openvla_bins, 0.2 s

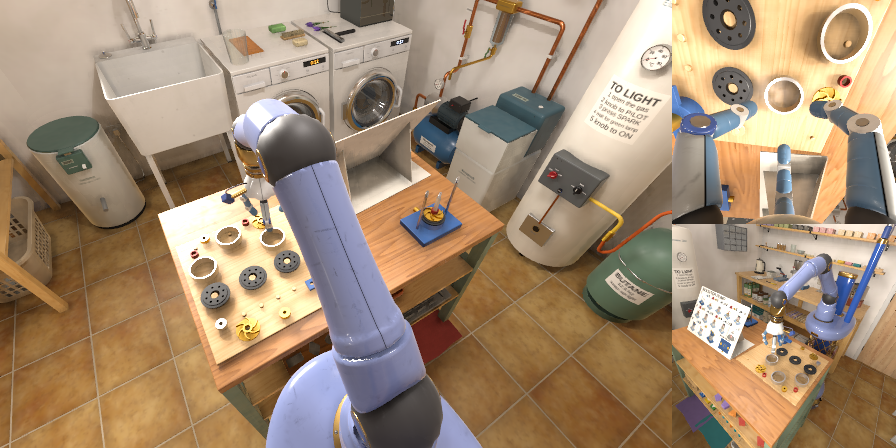R -179 -24 868, -1 67 75, -19 -73 65, 67, tips 0 -43 147, 36 21 147, -36 21 147. Base. Head -29 49. Camera 754, 0 -66 -75

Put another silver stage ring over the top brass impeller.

128 145 147 128 128 128 140 128 128 128 128 128 128 128 128 128 128 128 128 128 128
